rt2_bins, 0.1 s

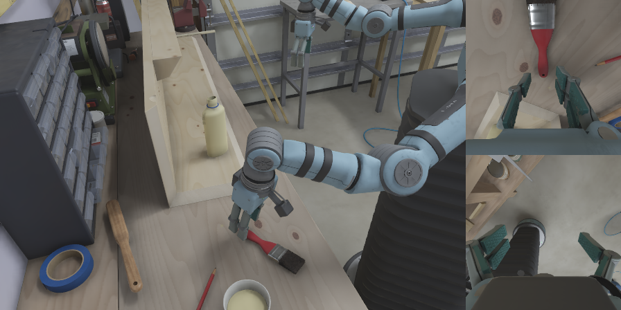R 553 -212 1126, 0 0 -100, 0 -100 0, 120. L 459 505 1050, 20 -6 -98, 28 96 0, 45. Camera 239 951 1635, 38 -69 -62, -90 -44 -6

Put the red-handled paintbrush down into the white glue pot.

0 128 128 128 128 128 128 0 128 128 128 128 130 128 165
